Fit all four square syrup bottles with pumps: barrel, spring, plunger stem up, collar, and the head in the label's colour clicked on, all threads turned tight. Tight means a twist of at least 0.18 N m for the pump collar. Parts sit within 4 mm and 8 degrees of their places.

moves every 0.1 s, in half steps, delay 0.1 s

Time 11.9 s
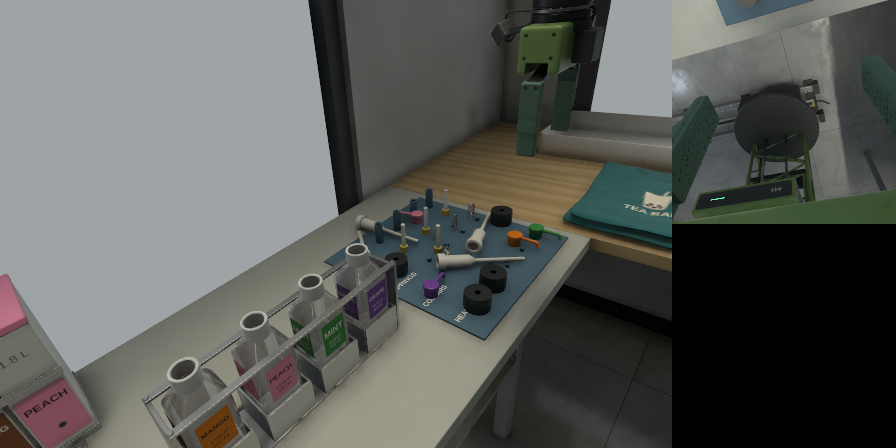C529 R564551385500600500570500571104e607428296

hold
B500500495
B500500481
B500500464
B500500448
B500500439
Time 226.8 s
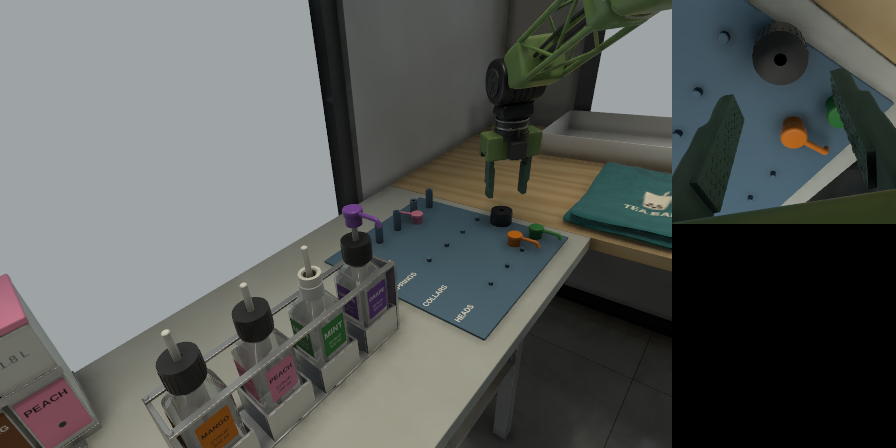C529 R579607452500600500600500506062e589496348

R498548516
R498564514
R499560504
R500550500502500501500
R500544500
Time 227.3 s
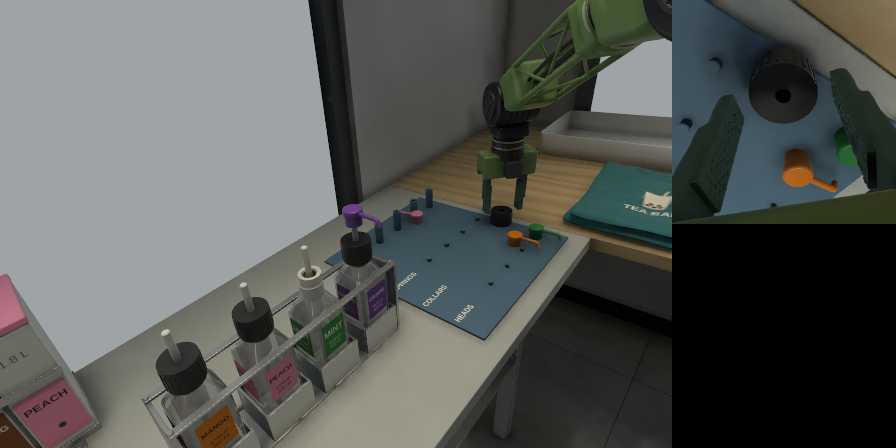C529 R579620454500600500600500506062e589503352

R500522500
R500508500
hold
R500500500500500500478
hold
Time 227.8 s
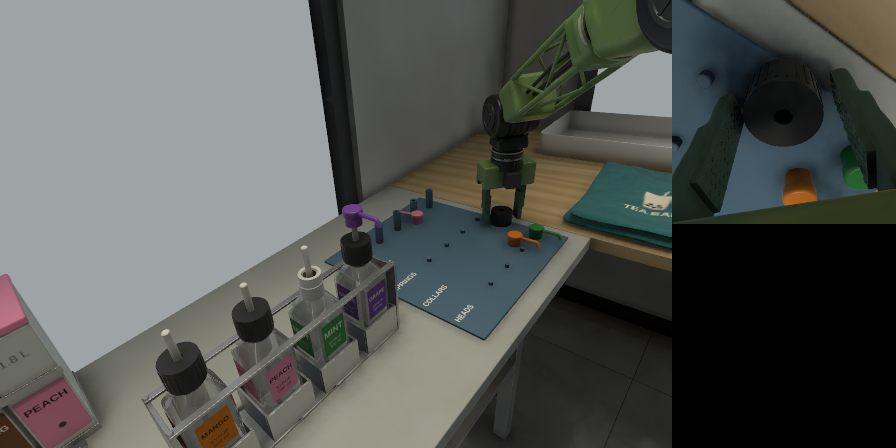C529 R579624454500600500600500506062e588505353

hold
hold
hold
hold
R500500500500500500492
hold
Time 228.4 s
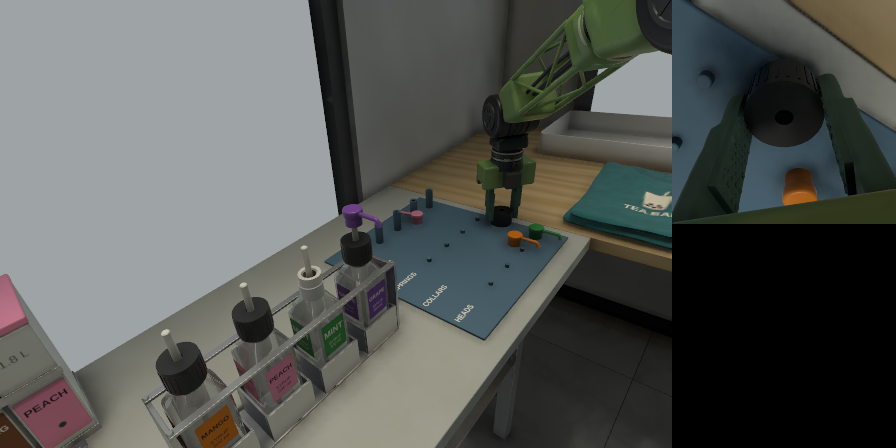C529 R579624454500600500600500506045e588505353

hold
hold
hold
R497472497500496500500
R492446492500486500500
R474428473500464500500
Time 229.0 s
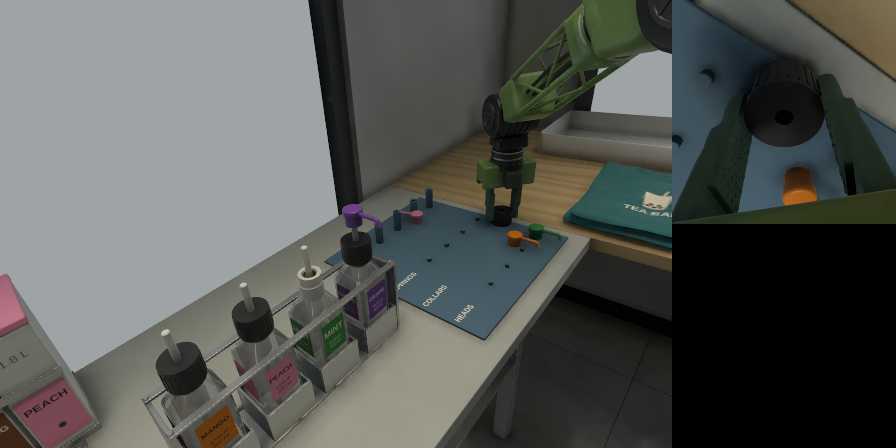C529 R579623454500600500600500507045e588504353

R454432455500440500500
R440428443500428500500
R438430438498426499500
R436436438498424499500
R436436438500424500500
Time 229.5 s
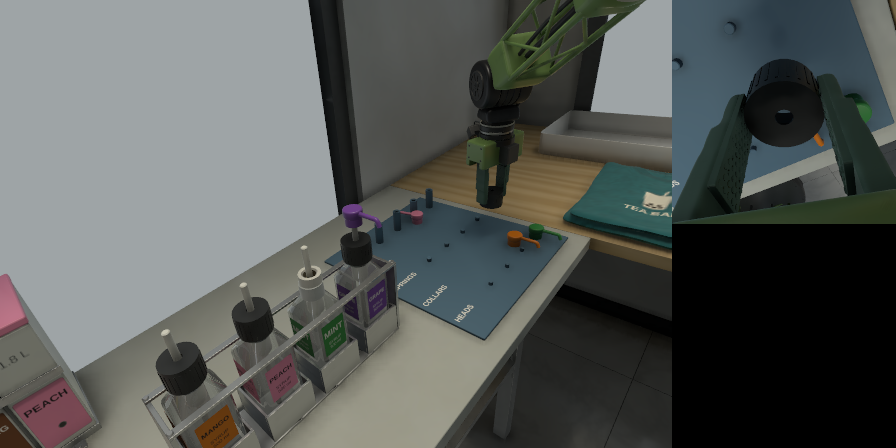C529 R567604442500600500583500556045e582487341

R434438435500424500500
R432442435498424499500
R432442435498424499500
R433442433500424500500
R431444430500424500500
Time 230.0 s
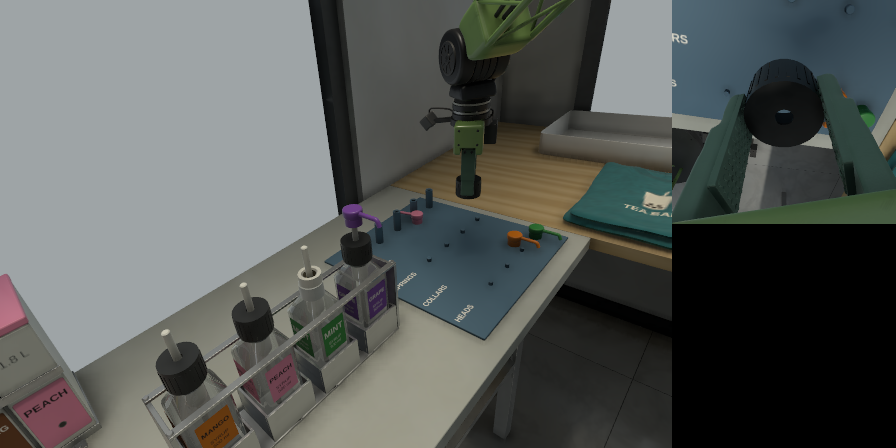C529 R549588425500600500527500596045e573471325

R429448432498424499500
R429450432498424499500
R429452432498424501500
R428450429499426502500
R428456429500426500500
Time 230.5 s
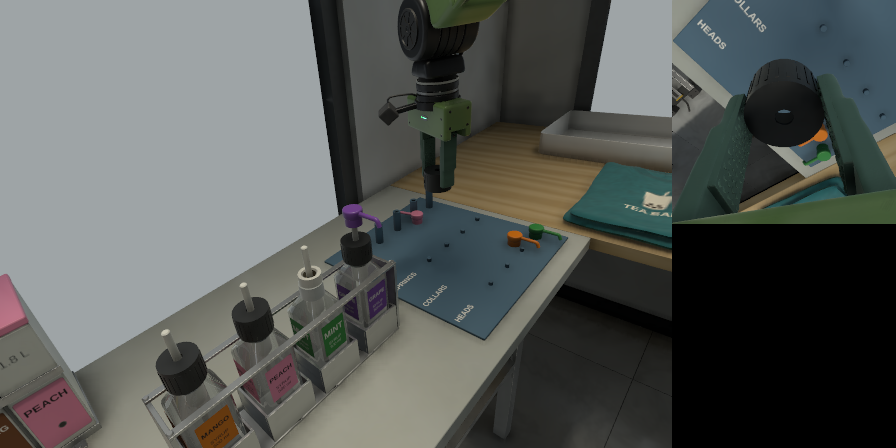C529 R531574407500600500458500591045e565458309

R428458427500424500500
R426460429498424499500
R426464429498424499500
R424470426500424500500
R423478424499424502500
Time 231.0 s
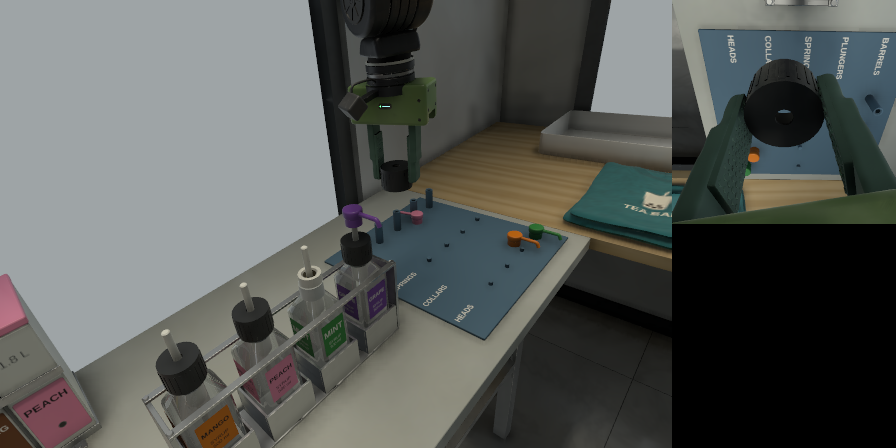C529 R511563387501600500409501542045e557449294

R423484424499424502500
R426502427498428499500
R432514435498434499500
R449526451500448500500
R469526469499464502500
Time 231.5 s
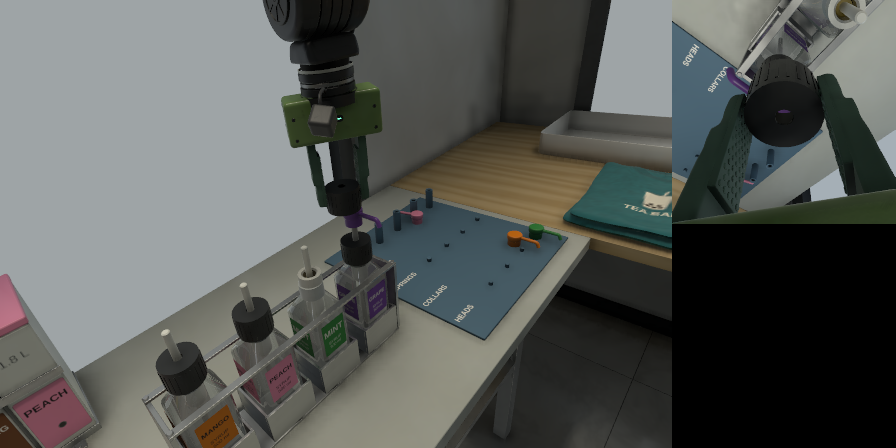C529 R492561368501600500403501476045e549445282

R487518486499480502500
hold
R500500500
hold
R496500499
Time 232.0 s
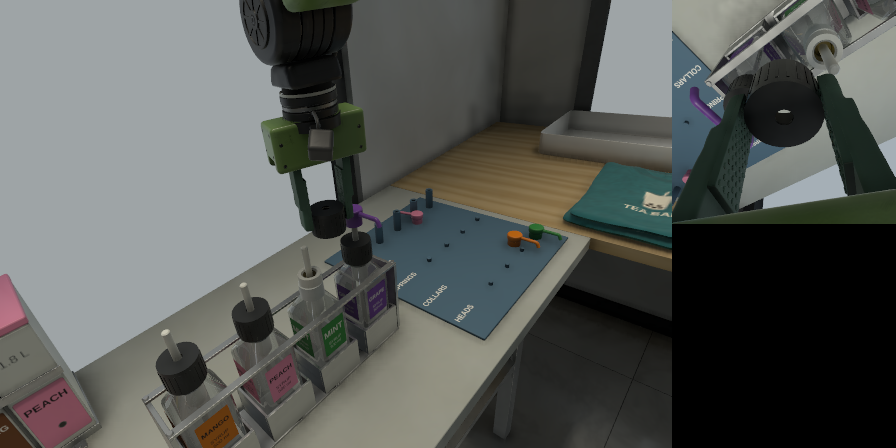C529 R488565364500600500409500459045e546445281

R474500489
R452504479
R456518480
R474534489
R489546495
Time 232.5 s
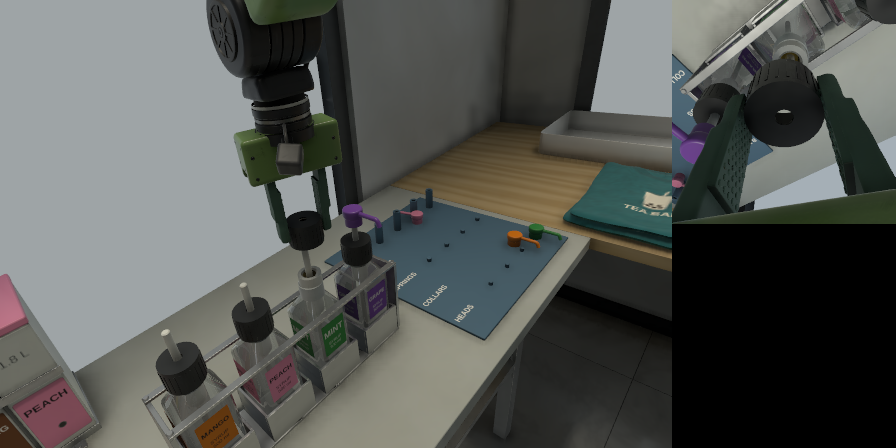C529 R480566360500600500409500459045e542446280

R494552498
R500552500
R499550502
R502548501
R500542500
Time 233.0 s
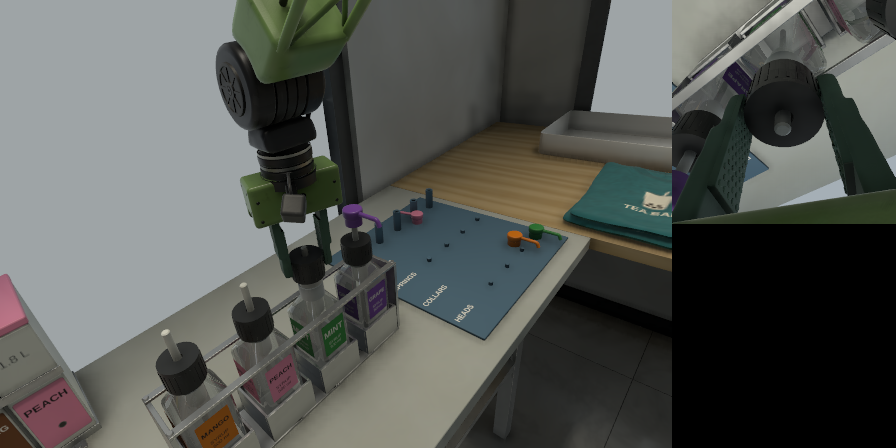C529 R479581360500600500409500459045e538451285

R500524500
R500508500
hold
hold
R500504500500536500500
R500504500498570499500
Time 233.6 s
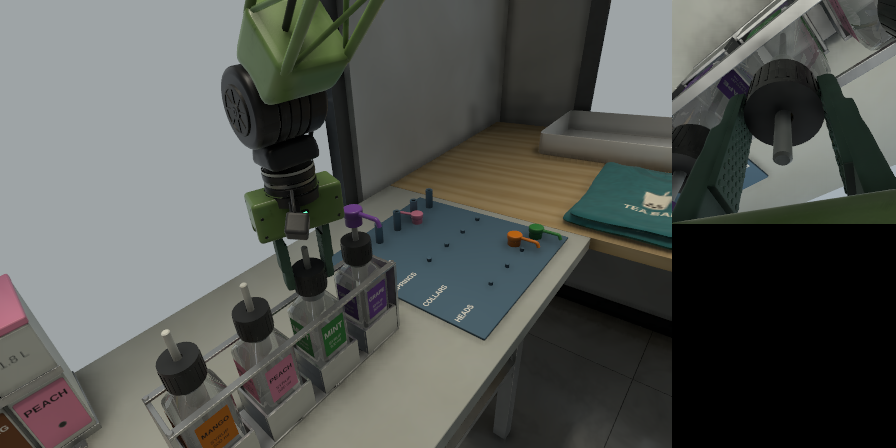C529 R479585360500600500409500459045e536453287

R500504500498584499500
R500504500500584500500
R500504500500586500500
R500504500500586500500
R500504500500586500500
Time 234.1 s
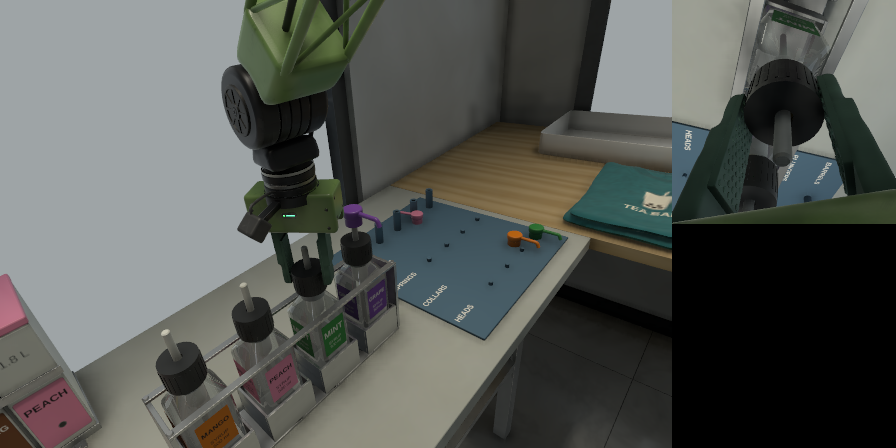C529 R479585360500600500404500529045e536453287

R500504500500586500500
R500504500500586500500
R499504502500586500500
R500504500500584500500
R500504500500582500500
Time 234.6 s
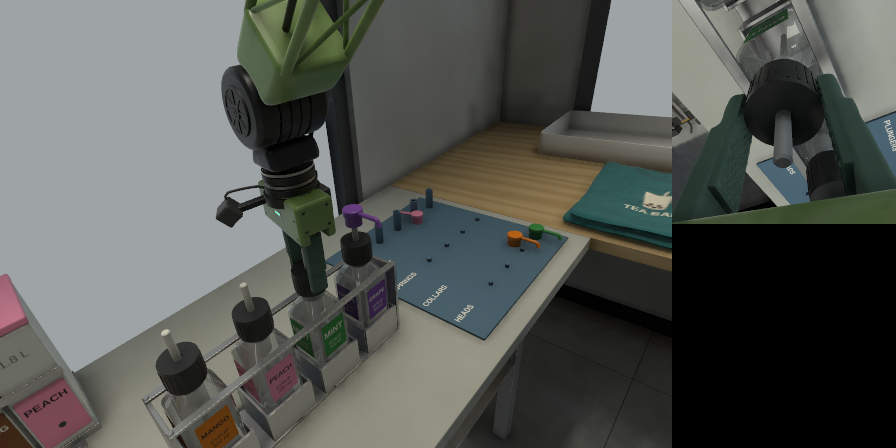C529 R479585360500600500452500588045e536453287

R500504500500582500500
R500504500500584500500
R500504500500584500500
R500504500499582502500
R500504500499582502500
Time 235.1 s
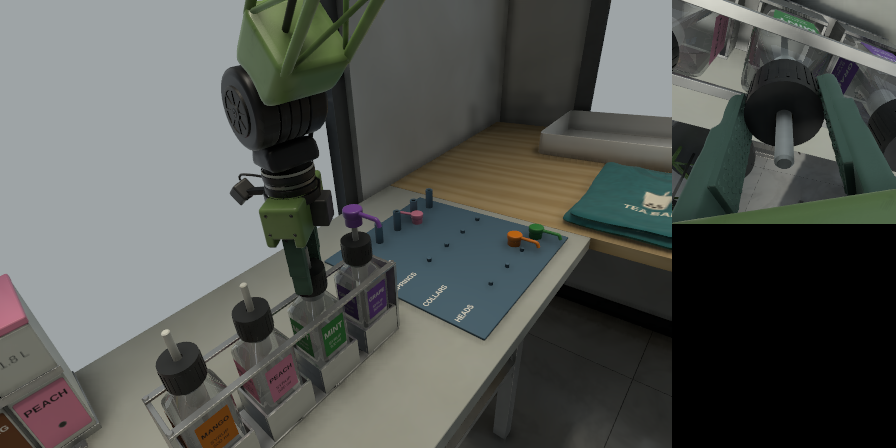C529 R479585360500600500526500597045e536453287

R500504500500582500500
R500504500500582500500
R500504500500582500500
R500502500500584500500
R500502500500584500500
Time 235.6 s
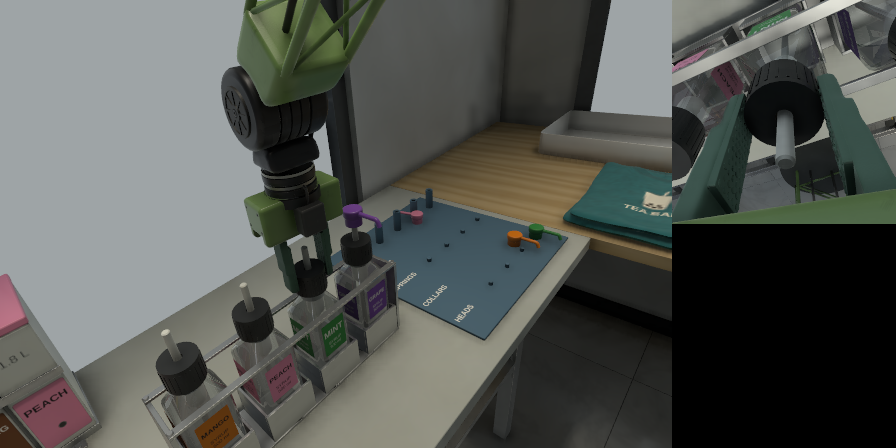C529 R479585360500600501580500560045e536453287

R500504500500582500500
R500502500500582500500
R500502500500582500500
R500502500500582500500
R500502500500582500500
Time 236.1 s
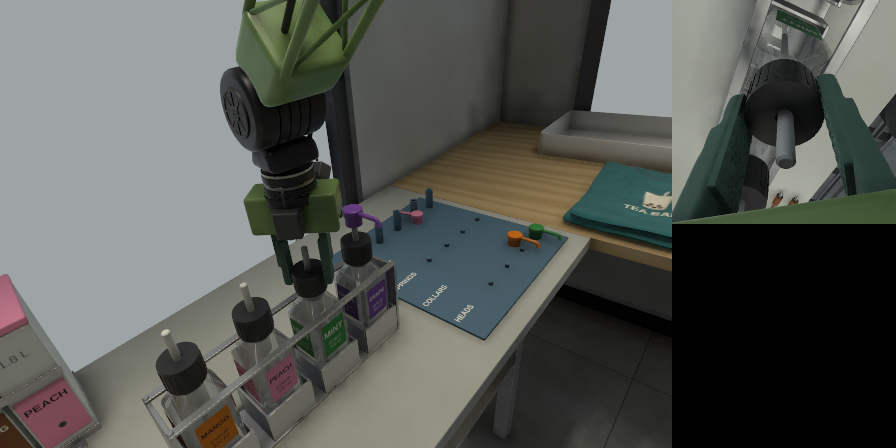C529 R479585360500600501598500481045e536453287

R500502500500582500500
R500502500500582500500
R500502500500584500500
R500502500500584500500
R500502500500584500500
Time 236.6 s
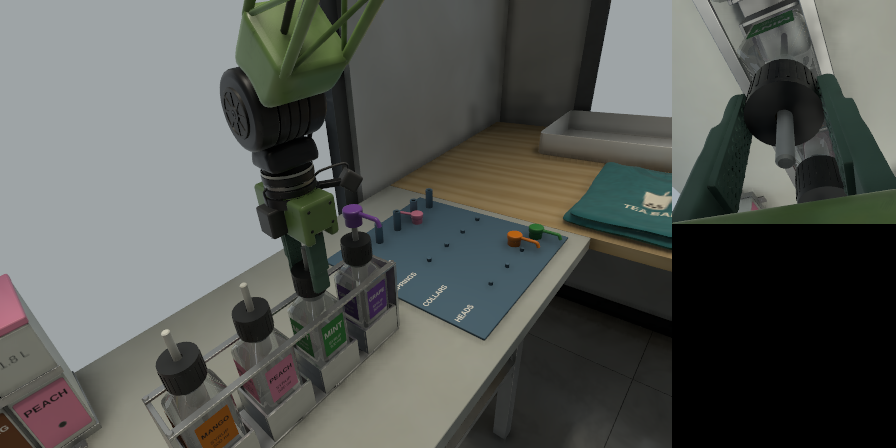C529 R479585360501600500557500418045e536453287

R500502500500584500500
R500502500500584500500
R500502500500584500500
R500502500500586500500
R500502500500586500500
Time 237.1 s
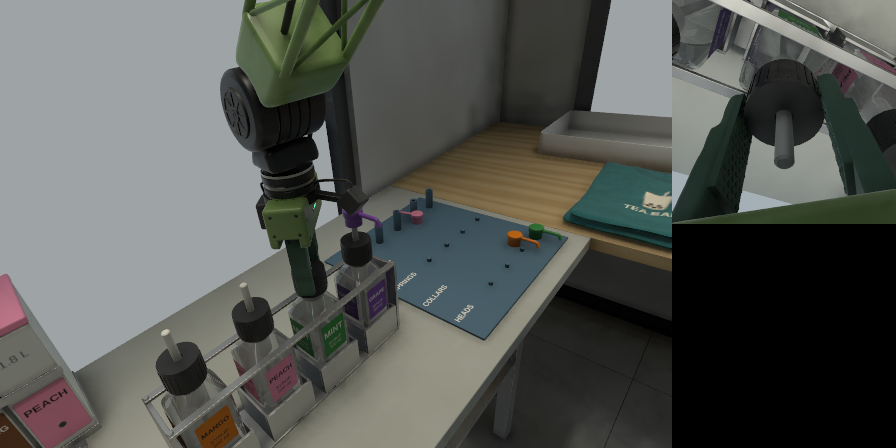C529 R479585360501600500484500401045e536453287

R500502500500578500510
R500502500500550500509
hold
hold
R500500500500494500500
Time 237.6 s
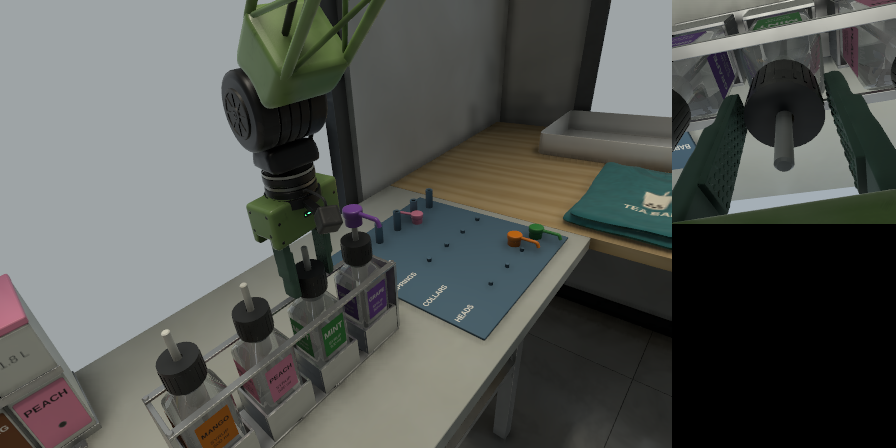C529 R479586360500600499435500424054e536453287

R500500500500466500500
R500500500500436500500
R500500500500420500500
R500500500500418500500
R500500500500418500500
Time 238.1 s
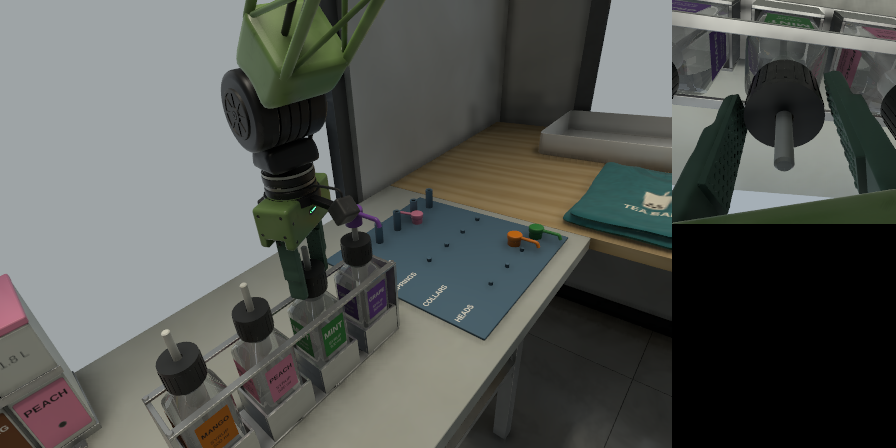C529 R479586360501600500469500405054e536453287

R500500500500418500500
R499500502500418500500
R499500502500418500500
R500500500500418500500
R500500500500418500500
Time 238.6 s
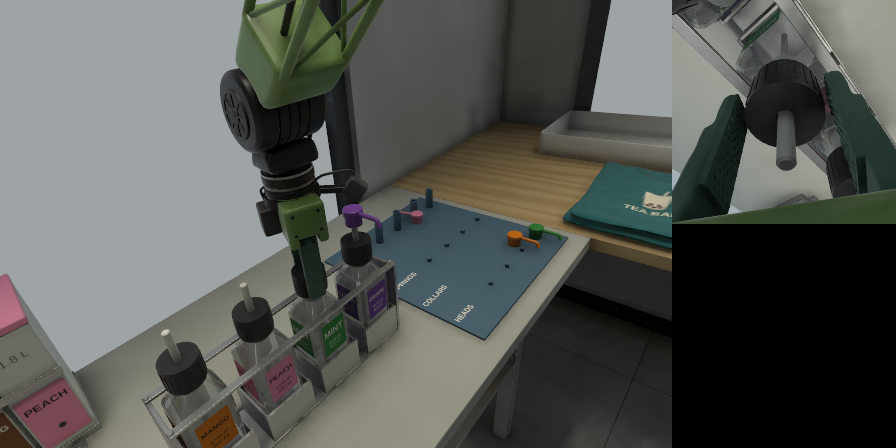C529 R479586360501600500543500410054e536453287

R500500500500418500500
R500500500500418500500
R500500500500418500500
R500500500500418500500
R500500500500418500500
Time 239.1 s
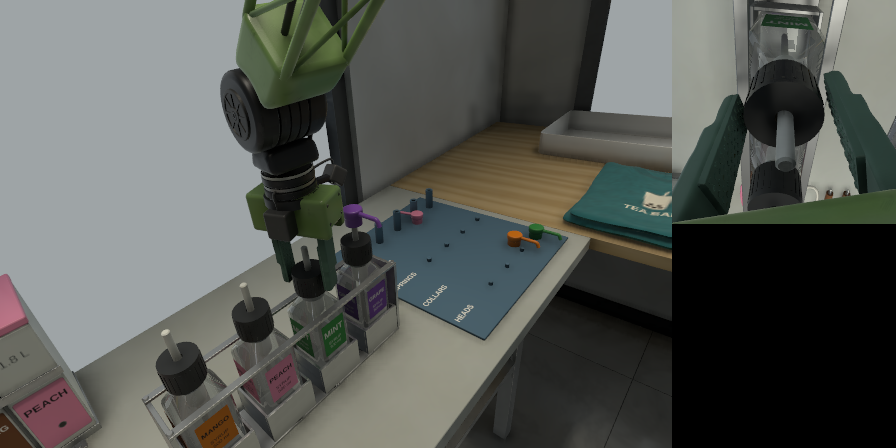C529 R479586360500600501590500457054e536453287

R500500500500418500500
R500500500500420500500
R500500500500420500500
R500500500500418500500
R500500500500418500500
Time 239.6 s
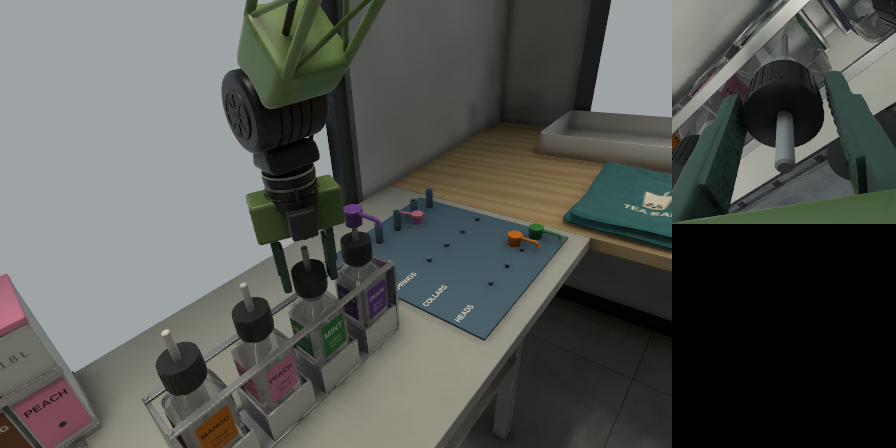C529 R479586360500600501593500538054e536453287

R500500500500418500500
R500500500500418500500
R500500500500418500500
R500500500500418500500
R500500500500428500486
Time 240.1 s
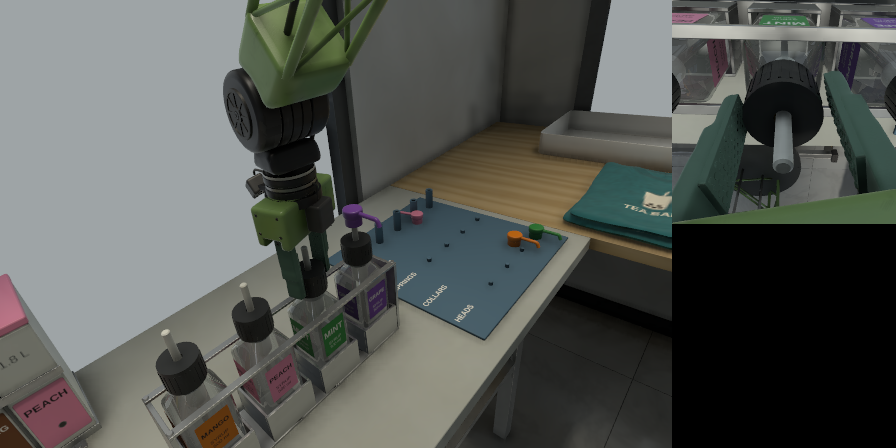C529 R479586360499600500541500591054e536453287

R500500500500458500500
hold
hold
hold
R500498500500500500493
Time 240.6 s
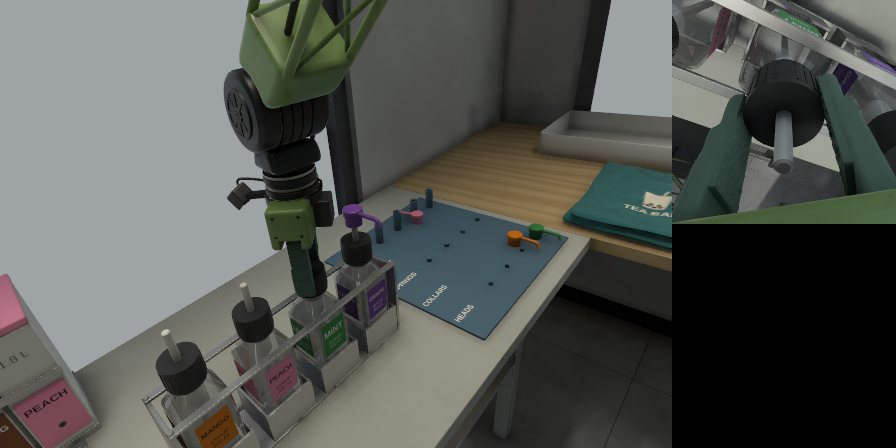C529 R479586360499600500508500600045e536453287

R500498500500500500504
hold
hold
hold
hold
R500500500500534500500
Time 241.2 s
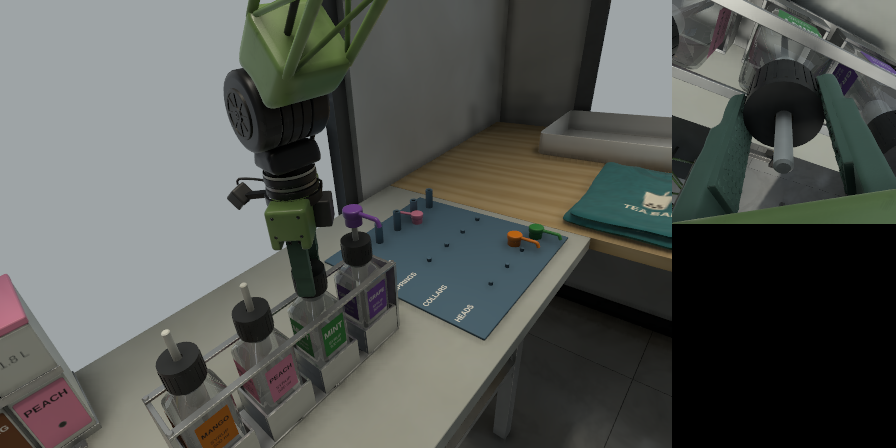C529 R479586360499600500508500600045e536453287

R500500500500568500500
R500500500500582500500
R500500500500582500500
R500500500500582500500
R500500500500582500500
